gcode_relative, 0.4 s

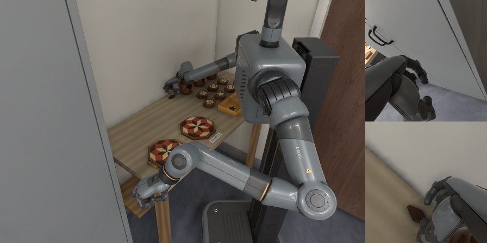R 427 -576 24, 0 0 -100, 84 -54 -1, 14, tips 17 25 108, 26 68 109, 6 44 75, -13 40 66. L 446 364 172, 0 1 -100, -98 -18 -1, 13, tips 17 -26 108, 26 -67 109, 6 -44 74, -13 -40 67. Base. Camera 331 872 868, 2 -80 -59, -100 -1 -1

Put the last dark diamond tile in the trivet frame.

T1 G91 G1 X0.4 Y1.5 Z-12.8 A0.0 B0.0 C0.0 S14.6
T2 G91 G1 X0.0 Y0.0 Z0.0 A0.0 B0.0 C0.0 S13.0
